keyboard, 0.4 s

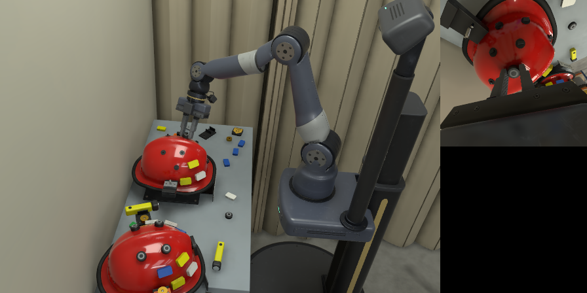R -74 916 1254, -22 89 -40, 87 0 -49, 24. Base. Camera 1125, 3 61 79, 100 -5 0

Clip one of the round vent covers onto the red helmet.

> f2 z15
